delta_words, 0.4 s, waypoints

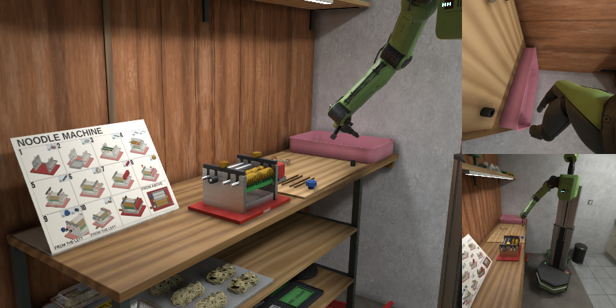R 498 322 1823, 75 54 39, -38 -13 91, 18, tips 15 24 124, 15 70 125, 7 44 74, -10 40 66. Base. Camera 469, 0 22 98, 100 0 0

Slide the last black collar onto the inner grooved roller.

R right 10 down 103 away 10 tipnear 11 cw 1 tipleft 9t500500500i500500500m500500500r500500500 B500500500
